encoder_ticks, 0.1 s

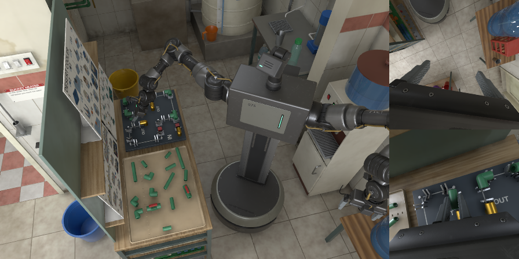R joints 93 129 -119 111 -38 -29 -61, 145 -746 111, 27 -45 -85, -86 -52 0, 19. L joints -20 133 23 115 -68 35 138, 419 446 399, 0 0 -100, 0 100 0, 110. Torso joints 816. Camera 1038 70 1549, -53 -25 -81, -38 92 -3
3109,3517,698,3315,1612,1715,1359,19,1824,3562,2314,3354,1269,2443,3619,110,816

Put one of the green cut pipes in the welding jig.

3090,3572,698,3252,1672,1813,1240,9,1823,3562,2314,3354,1270,2442,3619,110,816
